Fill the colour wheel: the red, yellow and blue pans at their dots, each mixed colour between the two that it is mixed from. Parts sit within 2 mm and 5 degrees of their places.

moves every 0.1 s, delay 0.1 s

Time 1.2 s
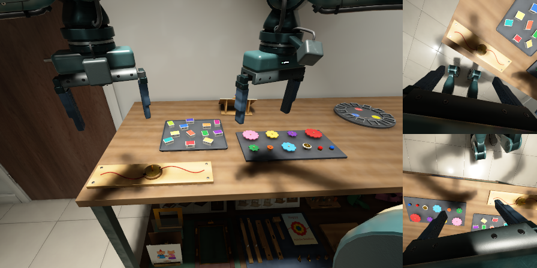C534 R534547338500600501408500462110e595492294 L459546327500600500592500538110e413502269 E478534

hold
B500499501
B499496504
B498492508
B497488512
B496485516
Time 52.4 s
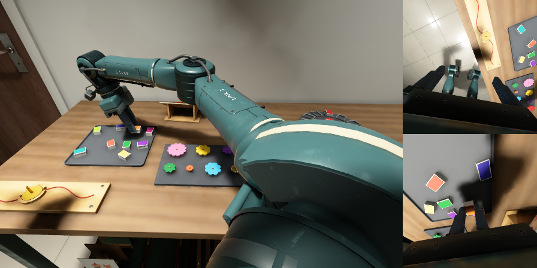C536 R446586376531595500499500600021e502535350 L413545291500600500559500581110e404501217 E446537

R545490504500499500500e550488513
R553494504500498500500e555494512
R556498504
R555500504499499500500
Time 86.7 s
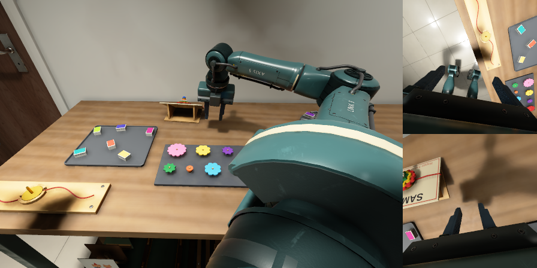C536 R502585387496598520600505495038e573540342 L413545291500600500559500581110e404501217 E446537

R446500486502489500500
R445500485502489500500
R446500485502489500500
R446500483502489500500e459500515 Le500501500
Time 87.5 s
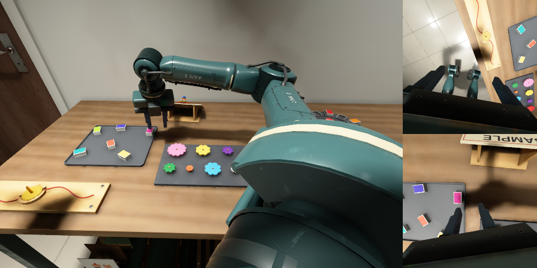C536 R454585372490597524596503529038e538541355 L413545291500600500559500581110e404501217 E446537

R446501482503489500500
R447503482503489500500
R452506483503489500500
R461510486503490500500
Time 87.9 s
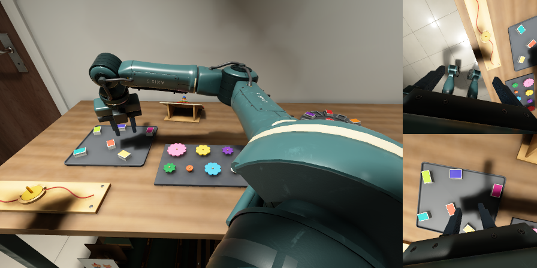C536 R435586365487596526591501542038e517542354 L413545291500600500559500581110e404501217 E446537

R472510491502492500500
R483507495501495501500
R492504497501498501500
hold
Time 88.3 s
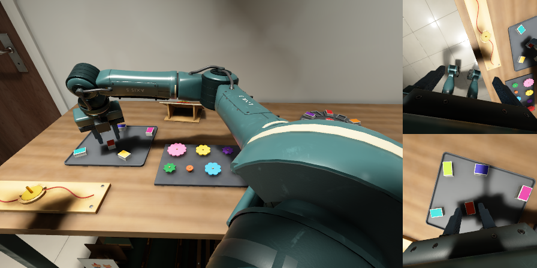C536 R426589362484595527587500550038e510544353 L413545291500600500559500581110e404501217 E446537

hold
hold
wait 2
R501504501
R502507502
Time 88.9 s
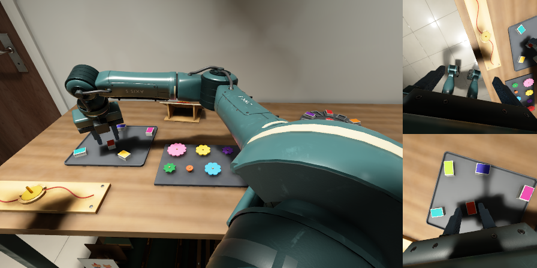C536 R426590362484595527587500550038e510544353 L413545291500600500559500581110e404501217 E446537

R502509501
R501509500
hold
R500502500
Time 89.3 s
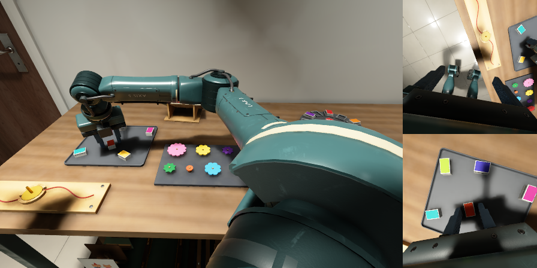C536 R427593363484595527587500550038e511545353 L413545291500600500559500581110e404501217 E446537

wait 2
R500500500500500500496
hold
R500500500500500500496
hold
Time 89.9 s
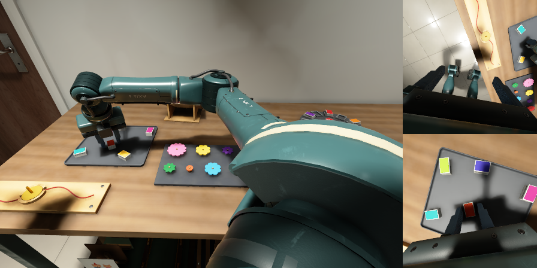C536 R427593363484595527587500550031e511545353 L413545291500600500559500581110e404501217 E446537

R500500500500500500496
hold
R500500500500500500496
hold
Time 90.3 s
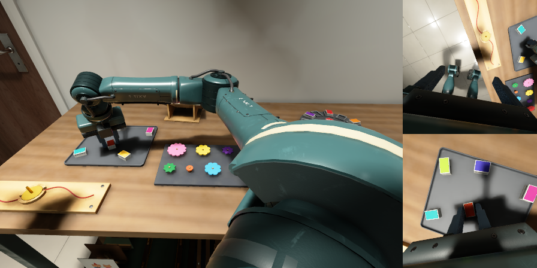C536 R427593363484595527587500550023e511545353 L413545291500600500559500581110e404501217 E446537

R500500500500500500496
hold
hold
R500500500500500500496
R500494500
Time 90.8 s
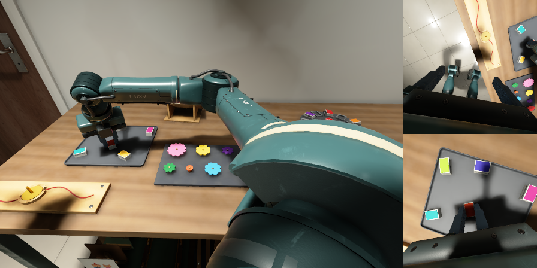C536 R427593363484595527587500550021e511545353 L413545291500600500559500581110e404501217 E446537

R500484500
R504477501499502500500
R513478502499505500500e508487503
R525480505498507500500
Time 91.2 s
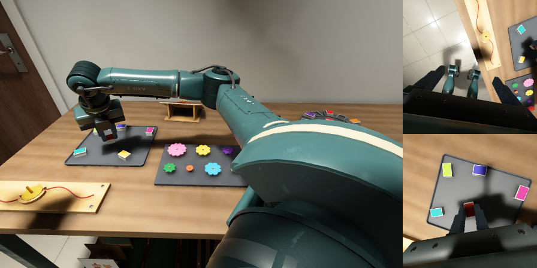C536 R429586363485595527588501547021e512542353 L413545291500600500559500581110e404501217 E446537

R538479508498509499500
R547484509498510499500
R553492509498510499500
R555498510498509499500
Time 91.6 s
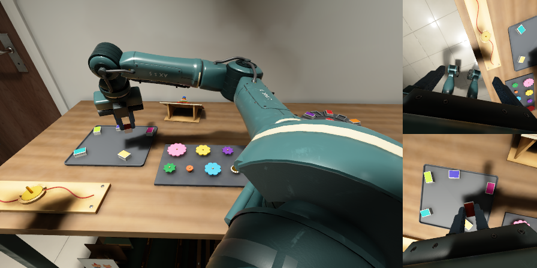C536 R448579367489596526594501534021e529539355 L413545291500600500559500581110e404501217 E446537

R557500511499510499500
R556501511499510500500
R557501511499510500500
R556501511498510499500
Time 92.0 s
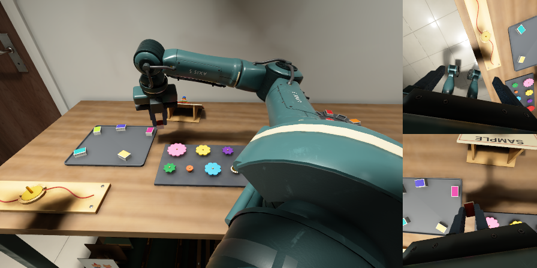C536 R473579372493596526598502520021e551540352 L413545291500600500559500581110e404501217 E446537

R555500510498510499500
R555500511499509499500
R556500511499509499500
R555500510499510499500
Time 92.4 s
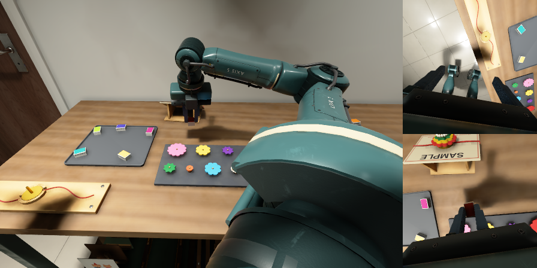C536 R497579377497597524600501505021e570540344 L413545291500600500559500581110e404501217 E446537

R556500511500510499500
R556500511500510500500e534501473
R556500511500510500500e530503473
R555500511500510499500
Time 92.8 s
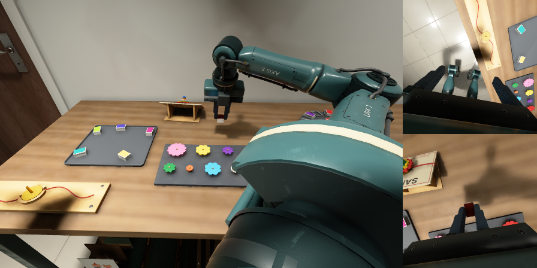C536 R522579381501597524600501490021e586540332 L413545291500600500559500581110e404501217 E446537

R556500511500510499500
R556501511500510499500
R557500511500510499500
R556500511500510499500e515502478
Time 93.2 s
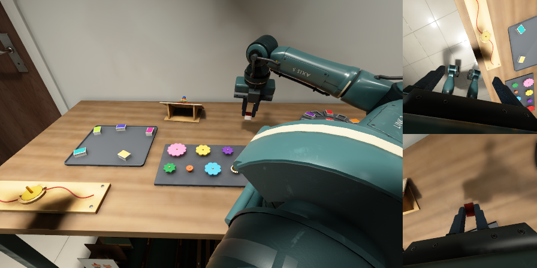C536 R546579386506597523597500475021e595540320 L413545291500600500559500581110e404501217 E446537

R556500511501510499500e512503480
R555500511501509499500e510502483
R556500511501509499500e507500486
R556500511501510499500e506499488
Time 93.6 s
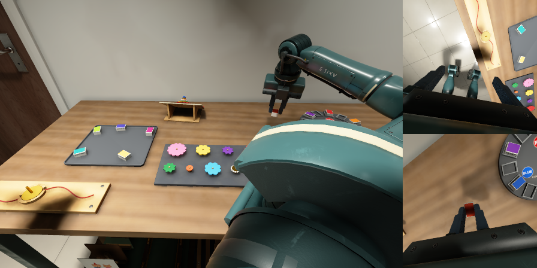C536 R571579391510597523592499462021e599541313 L413545291500600500559500581110e404501217 E446537

R556500511501510499500e504500492
R555500511501510499500
R556500511501510499500
R556499511501510499500
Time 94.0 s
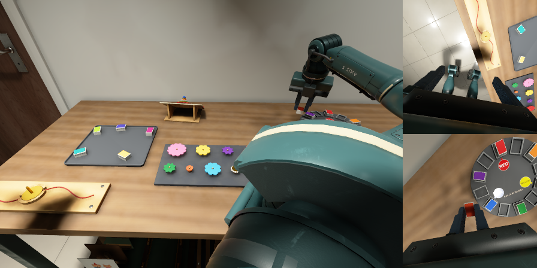C536 R595580396514597521586499448021e600540311 L413545291500600500559500581110e404501217 E446537

R556500511502510499500
R556500512502510499500e494500512
R556500513502509498500e491502518
R551505512502509498500
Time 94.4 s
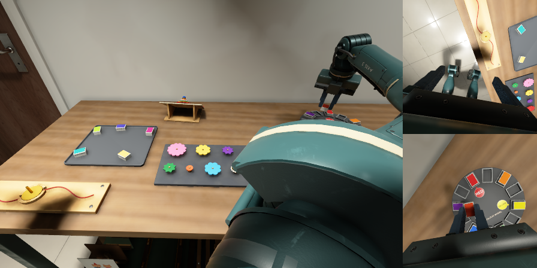C536 R623581401519596521576499435021e597541316 L413546291500600500559500581110e404501217 E446537

R545514510502510498500
R535518507502509499500
R524516506502507499500
R514511505501504499500
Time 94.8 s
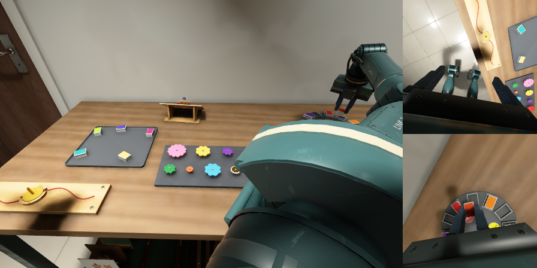C536 R637588404522595520568500426021e592541324 L413546291500600500559500581110e404501217 E446537

R507507503501502499500
R503503501
hold
hold
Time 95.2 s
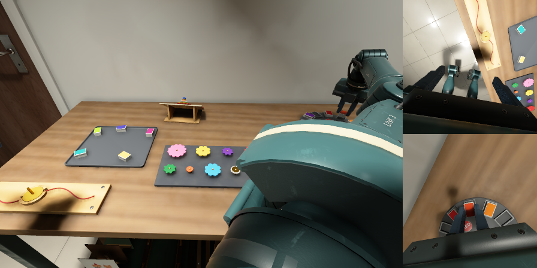C536 R638589404523595521567500426021e591541326 L413546291500600500559500581110e404501217 E446537

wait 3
R500503500
R500507500
R500508500
R500507500
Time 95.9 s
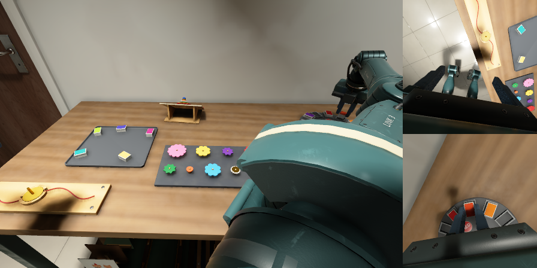C536 R638591404523595521567500426021e591542326 L413546291500600500559500581110e404501217 E446537

R499505500
R499505500
hold
hold
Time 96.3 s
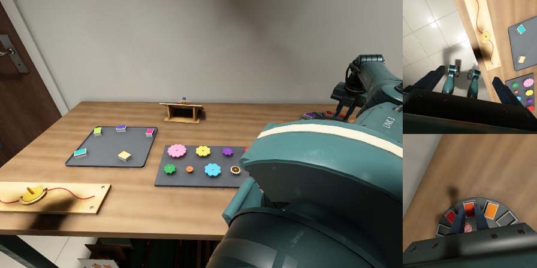C536 R638593404523595521567500426021e591543325 L413546291500600500559500581110e404501217 E446537

R500502500500500501517
hold
hold
R500500500
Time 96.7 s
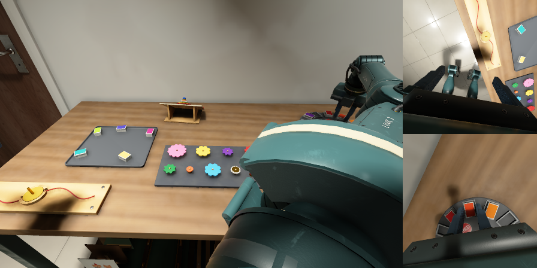C536 R638593404522595521567501426036e591543326 L413546291500600500559500581110e404501217 E446537

R500499500
R500492500
R499486500
R491483498
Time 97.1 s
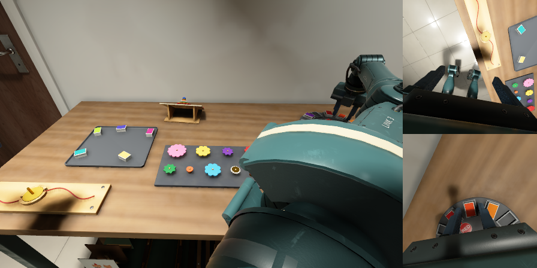C536 R638591404522595521567501426038e591542326 L413546291500600500559500581110e404501217 E446537

R481483495499499500500
R469483491499498500500
R458485488499497501500e517500474
R451491486498497501500e513503477
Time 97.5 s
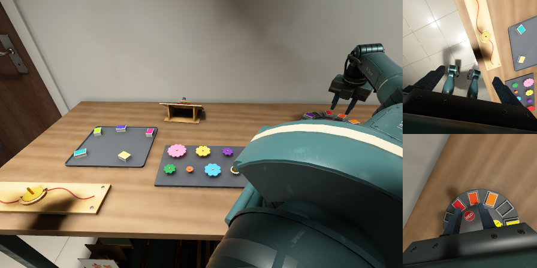C536 R628584401522595521568500427038e597540316 L413546291500600500559500581110e404501217 E446537

R446497485498498501500e511503481
R445501485498498501500e508501485
R446501485499498502500e504501490
R446501485499497502500e502503495
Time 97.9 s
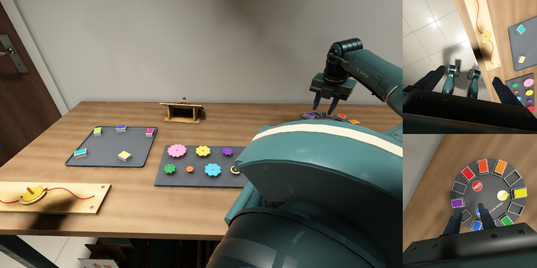C536 R602582394521596520571499430038e601541309 L413546291500600500559500581110e404501217 E446537

R445501485498497501500e500503500
R446501486498498501500e499502502
R445501485498498502500e497500507
R445500485498497502500e496499509
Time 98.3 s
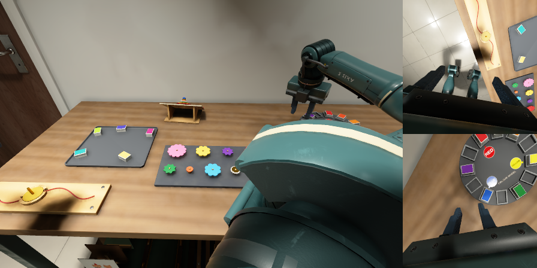C536 R579582388519596519573499432038e601542310 L413546291500600500559500581110e404501217 E446537

R445500486e493500514
R446500486499498501500e492501516
R446500485499497501500e489501520
R447500485498497501500
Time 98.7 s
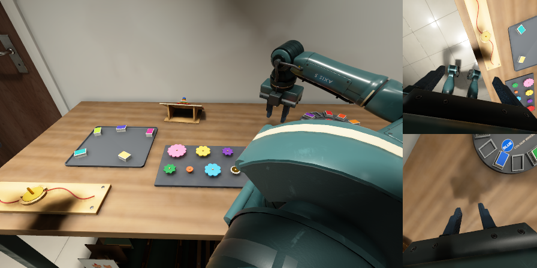C536 R558582382517597519576499435038e597542316 L413546291500600500559500581110e404501217 E446537

R447500486498498501500
R446500486499498501500
R447500485499498501500
R447500485499497501500
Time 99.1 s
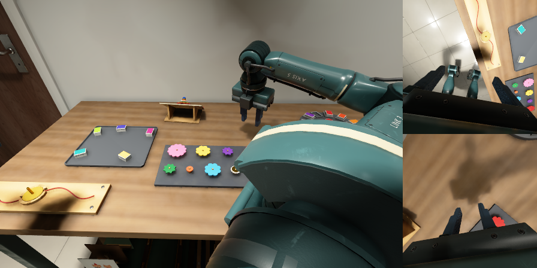C536 R535582376516597518578499437038e589540328 L413546291500600500559500581110e404501217 E446537

R446500485499497501500
R446500486499498501500
R447500486499498501500
R447500486499497500500
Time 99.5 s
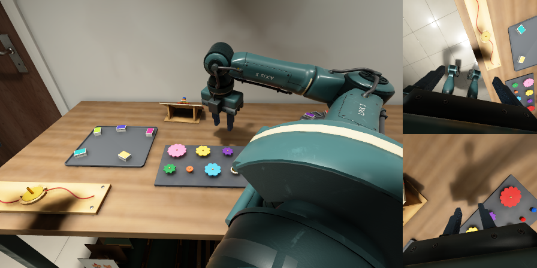C536 R512582369514598517580499440038e574540341 L413546291500600500559500581110e404501217 E446537

R447500486499497501500
R446500485499498501500e453497523 Le500499500
R447500486499498501500e452496519
R446499486499497501500e449497516
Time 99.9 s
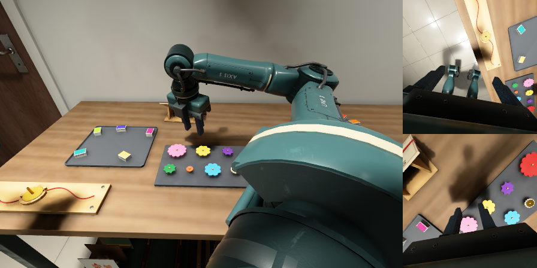C536 R489582363513598516582499443038e554539351 L413546291500600500559500581110e404501217 E446537

R447501486e449499512
R446500485499498501500e448498508
R447501485500497501500e448498504
R447504486500497501500
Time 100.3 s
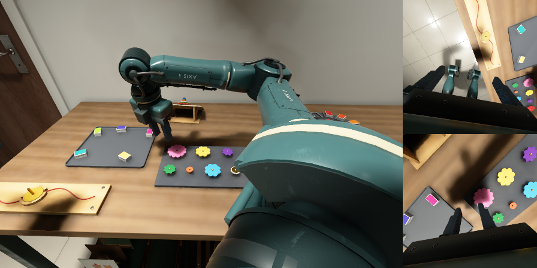C536 R465582356511598515584499446038e531539355 L413546291500600500559500581110e404501217 E446537

R451510487499498501500
R458517489499498502500
R469519492500498502500
R482515495500498501500
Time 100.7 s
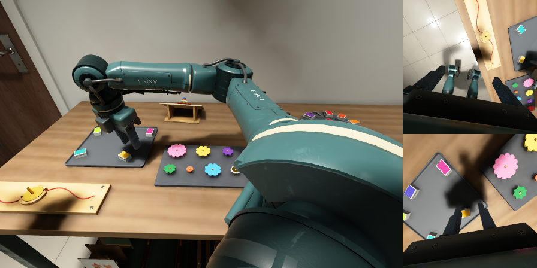C536 R446587351509598515586499449038e514541354 L413546291500600500559500581110e404501217 E446537

R491509498
hold
R499502500
hold
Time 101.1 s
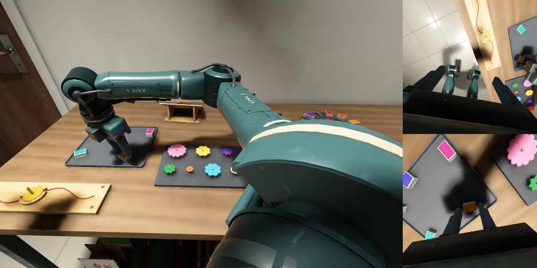C536 R442591350509598515587500450038e512542353 L413546291500600500559500581110e404501217 E446537

hold
hold
R501503500
R501507501
R500509501
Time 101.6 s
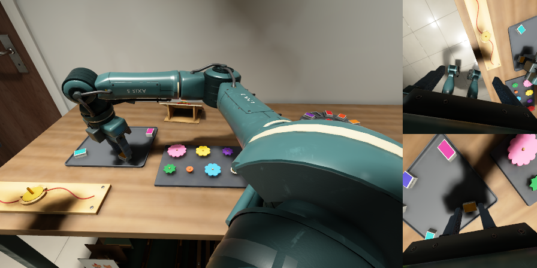C536 R442592350509599515587500450038e512543353 L413546291500600500559500581110e404501217 E446537

R500509500
R500506500
hold
hold
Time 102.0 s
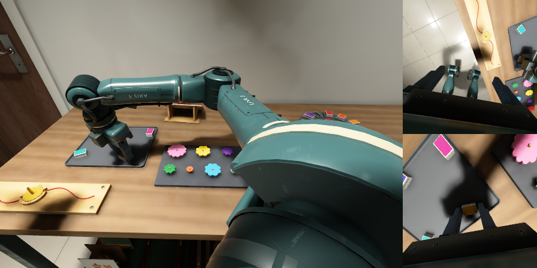C536 R442595350509598515587500450038e512544353 L413546291500600500559500581110e404501217 E446537

hold
R500500500500500500496
hold
R500500500500500500496
R500500500500500500496
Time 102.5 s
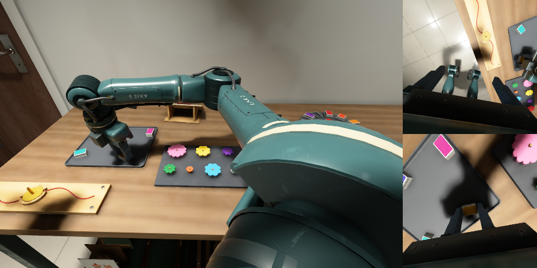C536 R442595350509598515587500450032e512544353 L413546291500600500559500581110e404501217 E446537

R500500500500500500496
hold
R500494500500500500496
R500484500
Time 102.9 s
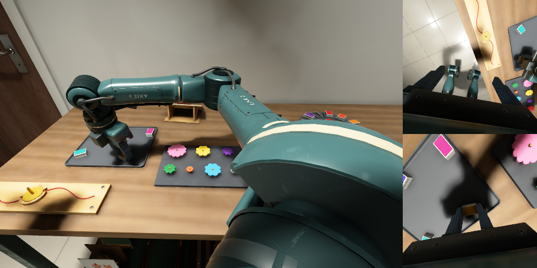C536 R442593350509598515587500450031e512543353 L413546291500600500559500581110e404501217 E446537

R504477500
R512478501
R523479504500499500500
R534479506
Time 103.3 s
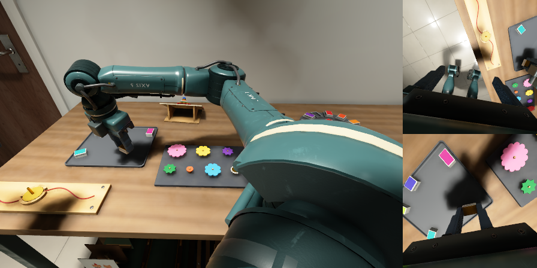C536 R447585351508598515587500450031e517540354 L413546291500600500559500581110e404501217 E446537

R544483507499498500500
R550491508
R553498508500499500500
R553500508500499499500
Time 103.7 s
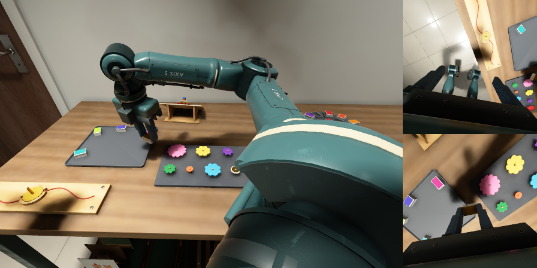C536 R468580354507599515588501452031e538539355 L413546291500600500559500581110e404501217 E446537

R553500508500498499500
R553500508
R553500508500499500500
R553500509500498500500
